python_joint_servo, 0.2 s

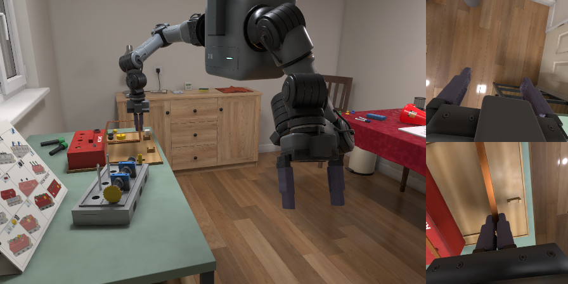R joints 81 88 -109 129 -68 -18 51, 275 -404 129, 1 0 -100, -97 24 -1, 9. L joints -25 18 41 134 46 -107 9, 220 595 227, 16 41 -90, 98 -19 9, 94. Torso joints 577. Base. Camera 634 980 511, -45 -84 -31, -88 47 1
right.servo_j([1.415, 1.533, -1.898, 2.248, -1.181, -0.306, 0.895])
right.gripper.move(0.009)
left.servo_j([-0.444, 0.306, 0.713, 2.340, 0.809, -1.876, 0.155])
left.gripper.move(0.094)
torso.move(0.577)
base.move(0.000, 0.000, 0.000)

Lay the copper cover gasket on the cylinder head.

right.servo_j([1.549, 1.411, -1.946, 2.316, -1.270, -0.267, 1.121])
right.gripper.move(0.000)
left.servo_j([-0.444, 0.305, 0.711, 2.339, 0.810, -1.873, 0.154])
torso.move(0.578)
